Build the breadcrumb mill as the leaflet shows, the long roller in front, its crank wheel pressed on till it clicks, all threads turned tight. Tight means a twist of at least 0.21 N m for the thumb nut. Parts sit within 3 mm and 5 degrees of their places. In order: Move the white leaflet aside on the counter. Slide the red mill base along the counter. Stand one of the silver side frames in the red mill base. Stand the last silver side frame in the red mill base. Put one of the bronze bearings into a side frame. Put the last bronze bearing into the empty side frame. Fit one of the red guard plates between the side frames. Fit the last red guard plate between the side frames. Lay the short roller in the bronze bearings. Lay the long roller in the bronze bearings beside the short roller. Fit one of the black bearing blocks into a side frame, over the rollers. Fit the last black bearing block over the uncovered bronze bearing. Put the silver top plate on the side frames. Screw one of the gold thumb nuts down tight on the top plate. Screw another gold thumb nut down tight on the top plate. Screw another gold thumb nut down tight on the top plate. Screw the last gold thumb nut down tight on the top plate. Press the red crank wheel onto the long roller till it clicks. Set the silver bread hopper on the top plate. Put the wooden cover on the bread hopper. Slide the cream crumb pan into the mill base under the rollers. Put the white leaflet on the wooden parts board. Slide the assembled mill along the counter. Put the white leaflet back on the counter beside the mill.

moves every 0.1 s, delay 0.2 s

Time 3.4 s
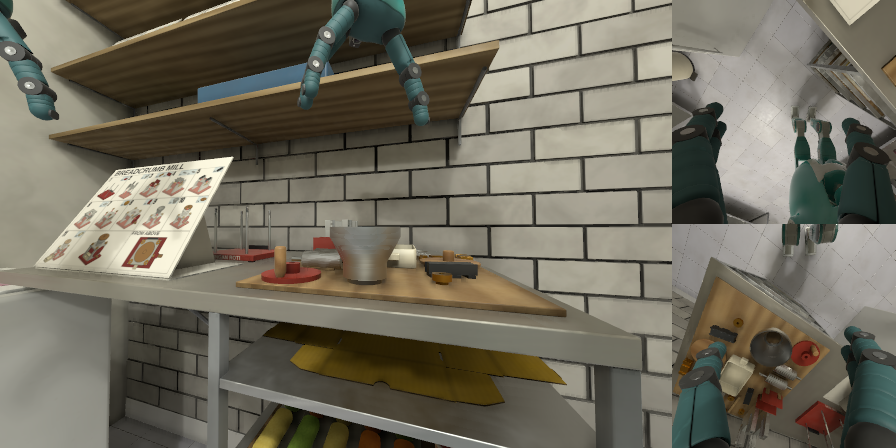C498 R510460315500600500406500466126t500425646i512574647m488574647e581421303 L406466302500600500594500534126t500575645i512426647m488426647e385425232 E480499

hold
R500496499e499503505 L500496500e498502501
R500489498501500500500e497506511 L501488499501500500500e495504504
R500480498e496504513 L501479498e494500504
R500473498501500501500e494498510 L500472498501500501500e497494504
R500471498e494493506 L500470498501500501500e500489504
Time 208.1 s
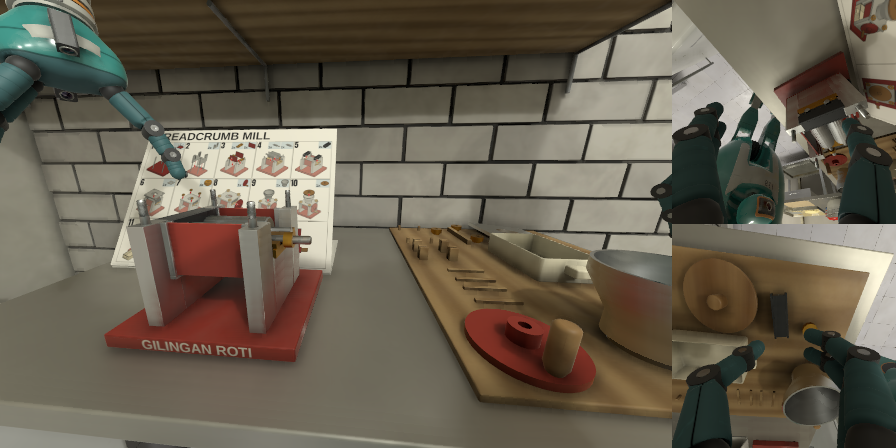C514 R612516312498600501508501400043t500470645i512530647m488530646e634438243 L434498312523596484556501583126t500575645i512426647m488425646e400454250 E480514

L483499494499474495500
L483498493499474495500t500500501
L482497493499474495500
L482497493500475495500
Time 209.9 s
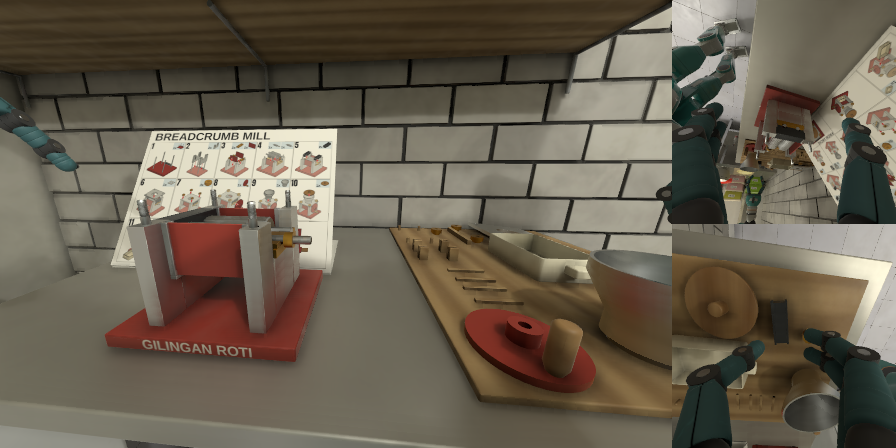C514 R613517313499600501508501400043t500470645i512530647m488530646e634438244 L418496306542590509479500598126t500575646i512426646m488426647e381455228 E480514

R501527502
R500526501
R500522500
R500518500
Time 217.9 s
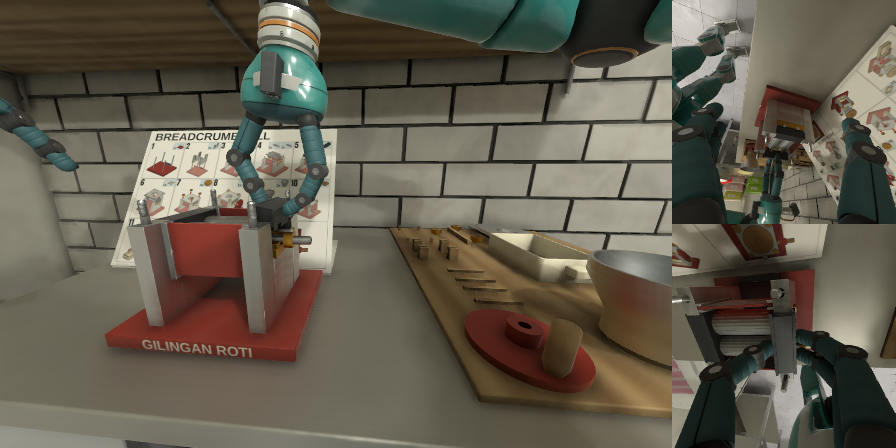C514 R481506317488599501599512488021t500481645i512519647m488519646e561462310 L418496306542590509479500598126t500575646i512426646m488426647e381455228 E480514

R498503501499500490500
R499504500500500495500
R501505500
R501504500
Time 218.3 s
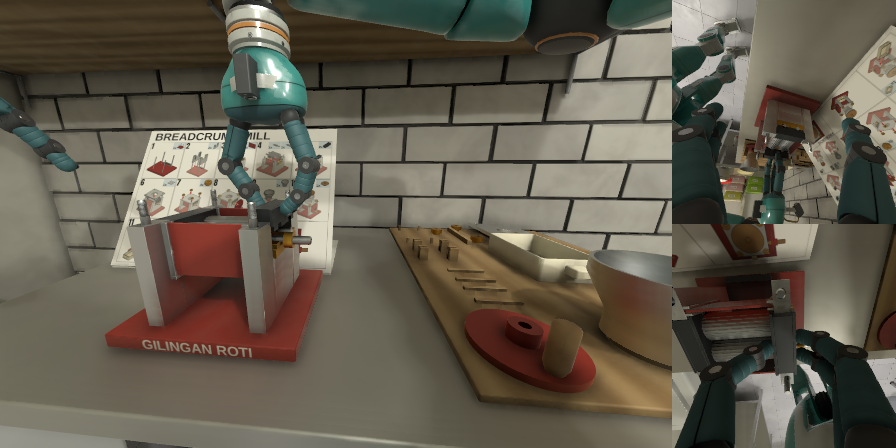C514 R480508317501600500599499488021t500481645i512519647m488519646e553460309 L418496306542590509479500598126t500575646i512426646m488426647e381455228 E480514

R500504500
R500504500
R500505500
R500504500
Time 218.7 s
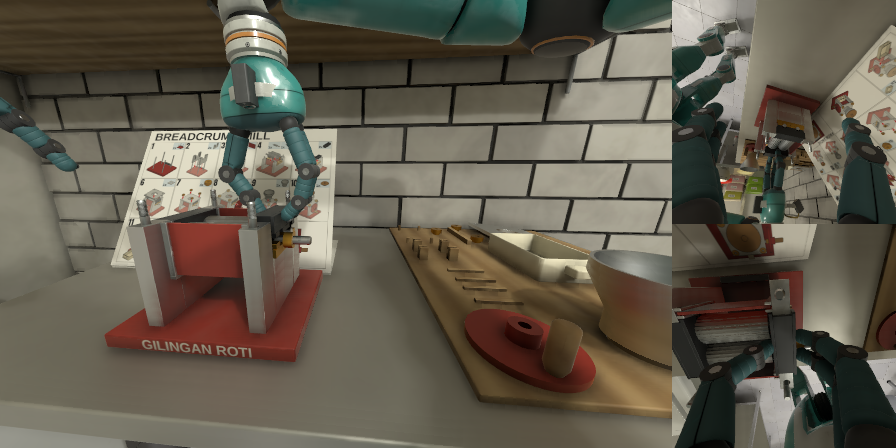C514 R480509317502600500599498488021t500481645i512519647m488519646e553461309 L418496306542590509479500598126t500575646i512426646m488426647e381455228 E480514

R500504500
hold
R500500501500500500500
hold
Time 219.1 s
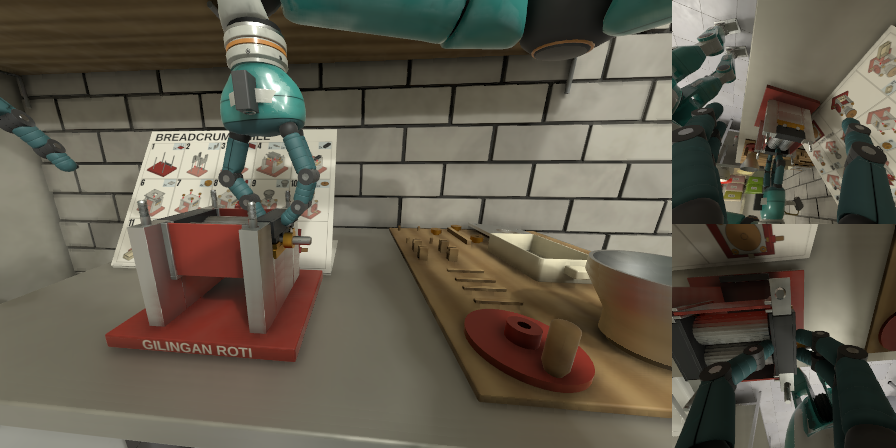C514 R480510317501600500599499489020t500482645i512519647m488519646e553462309 L418496306542590509479500598126t500575646i512426646m488426647e381455228 E480514

hold
hold
hold
hold
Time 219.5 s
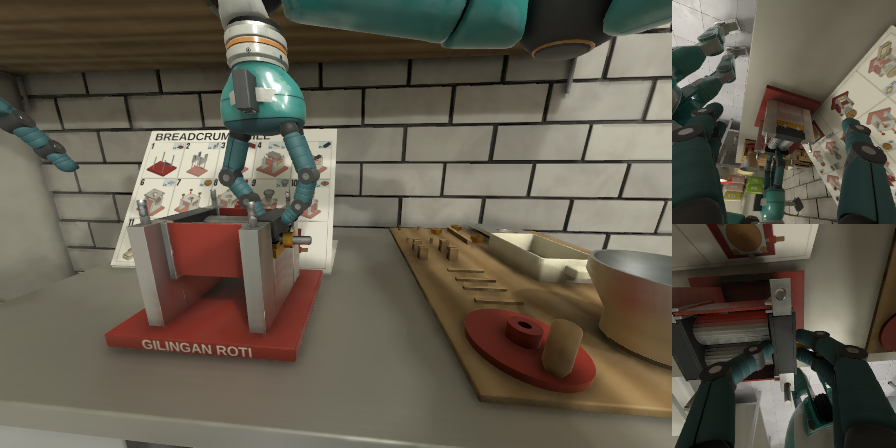C514 R480510317501600500599499489021t500481645i512519647m488519646e553462309 L418496306542590509479500598126t500575646i512426646m488426647e381455228 E480514

Rt500511496i500489496m500490496
Rt500504499i500496499m500496499
R500500500t500499500i500501500m500501500
Rt500498500i500502500m500502500
Rt500497500i500503500m500503500
Rt500496500i500504500m500504500
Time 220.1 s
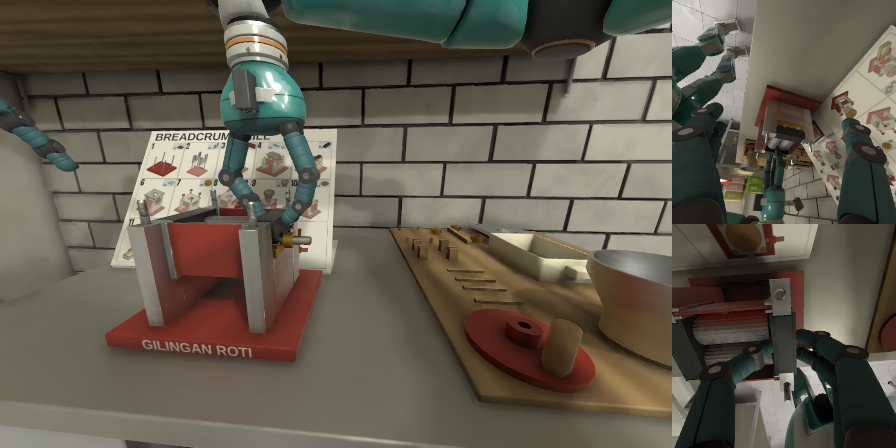C514 R480510317501600500599499489024t500480645i512521647m488521647e553462309 L418496306542590509479500598126t500575646i512426646m488426647e381455228 E480514

Rt500491500i500507500m500507500
Rt500491500i500505500m500505500
Rt500492500
Rt500494500
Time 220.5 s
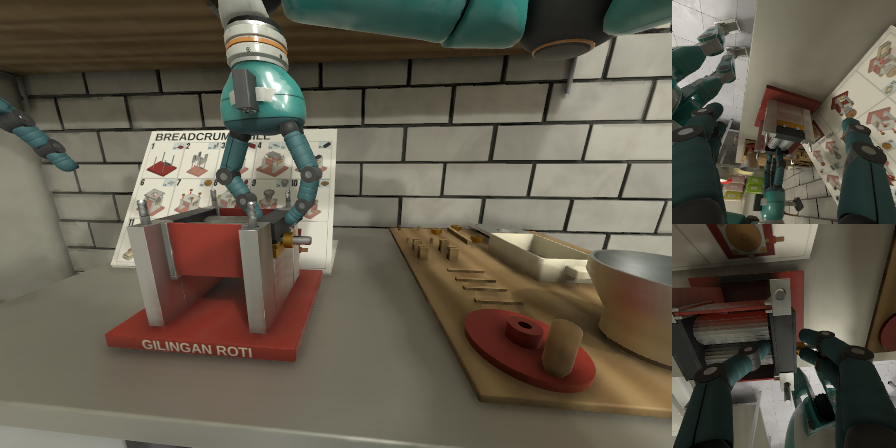C514 R480510317501600500599499489038t500472645i512527647m488527647e553462309 L418496306542590509479500598126t500575646i512426646m488426647e381455228 E480514

hold
hold
Rt500500501
R500494500
R500485500t500502501
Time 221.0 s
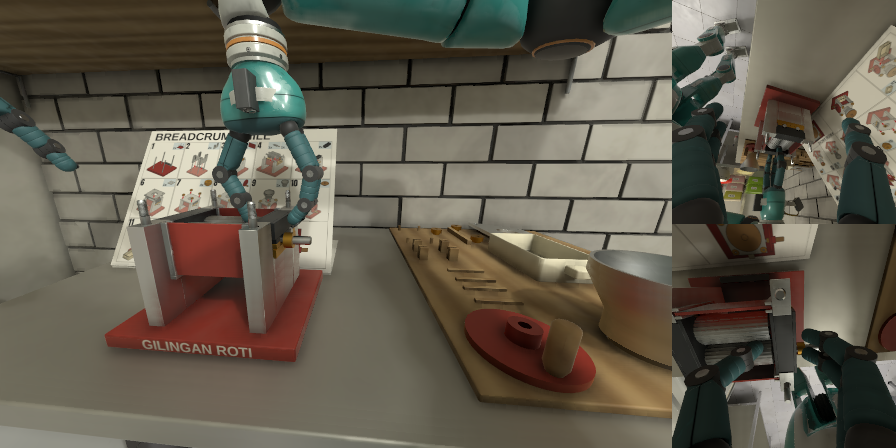C514 R480510317501600500599499489043t500468645i512527647m488528647e553462309 L418496306542590509479500598126t500575646i512426646m488426647e381455228 E480514

R500475500t500503500
R500469500e497478496
R500468500e497473494
R500472500e497477494
